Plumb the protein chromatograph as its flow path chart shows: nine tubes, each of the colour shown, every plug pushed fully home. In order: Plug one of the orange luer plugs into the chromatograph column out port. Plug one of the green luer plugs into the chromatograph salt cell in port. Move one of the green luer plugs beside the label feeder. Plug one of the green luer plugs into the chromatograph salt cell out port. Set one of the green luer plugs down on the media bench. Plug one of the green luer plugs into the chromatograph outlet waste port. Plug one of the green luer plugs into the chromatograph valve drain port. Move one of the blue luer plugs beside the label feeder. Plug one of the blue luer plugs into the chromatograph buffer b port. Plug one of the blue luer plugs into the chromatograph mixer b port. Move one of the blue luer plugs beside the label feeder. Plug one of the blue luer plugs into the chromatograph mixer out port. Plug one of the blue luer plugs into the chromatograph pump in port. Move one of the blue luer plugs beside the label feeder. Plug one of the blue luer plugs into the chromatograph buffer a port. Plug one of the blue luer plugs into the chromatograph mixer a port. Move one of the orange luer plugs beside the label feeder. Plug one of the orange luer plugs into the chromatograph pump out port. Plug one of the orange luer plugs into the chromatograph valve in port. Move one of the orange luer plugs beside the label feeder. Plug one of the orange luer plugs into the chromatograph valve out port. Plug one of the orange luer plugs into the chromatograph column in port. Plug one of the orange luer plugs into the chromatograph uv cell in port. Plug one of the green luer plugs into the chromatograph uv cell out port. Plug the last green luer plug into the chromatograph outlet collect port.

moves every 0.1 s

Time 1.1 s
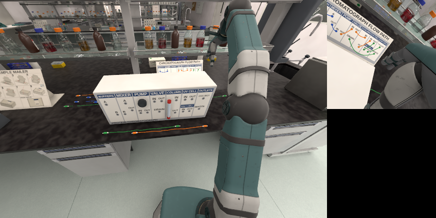C543 R566554410499600500514500599096t515488623i521606624m504606625e556550306 E509543

hold
B500500502
B501500506
B502500512
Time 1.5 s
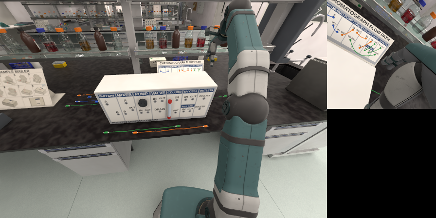C543 R566554410499600500514500599096t515488623i521606624m504606625e556550306 E509543

B503500518
B503500525
R499500500 B504500530
B505500536
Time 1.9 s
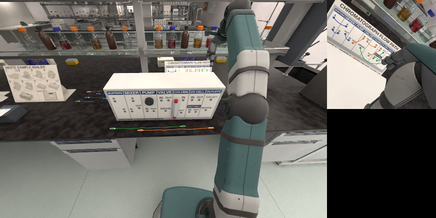C543 R565554410499600500514500599096t515488623i521606624m504606625e557550306 E509543

B506500541
B507500547
B508500552
R499500500 B509500557
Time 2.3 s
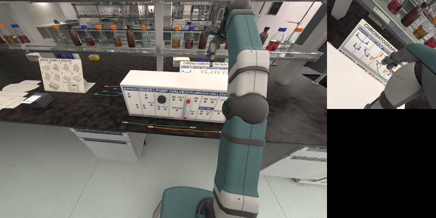C543 R565554410499600500514500599096t515488623i521606624m504606625e556550306 E509543

B509500562
B509501566
B510501570
B511501572
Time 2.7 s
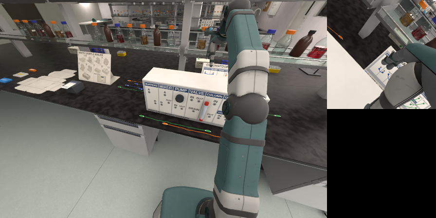C543 R565554410499600500514500599096t515488623i521606624m504606625e557550305 E509543

B511501575
B512501578
R499499500 B512501582
R499500501 B512501583
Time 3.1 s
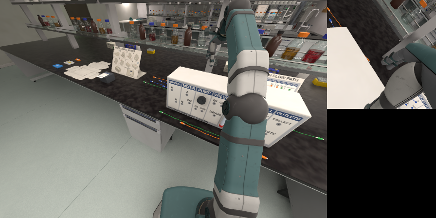C543 R565554410499600500514500599096t515488623i521606624m504606625e558550305 E509543

B512501585
B513501586
B513501587
B513501587
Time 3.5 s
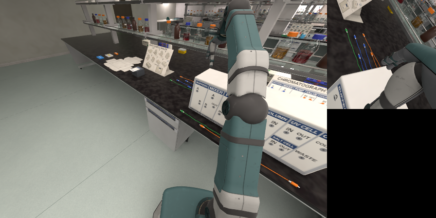C543 R565554410499600500514500599096t515488623i521606624m504606625e558550305 E509543

B513501587
B513501587
B512501586
B512501584
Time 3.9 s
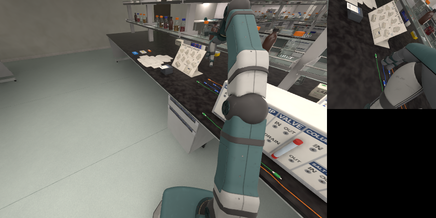C543 R565554410499600500514500599096t515488623i521606624m504606625e558550305 E509543

B512501582
R500500500 B512501580
B511501578
B511501575
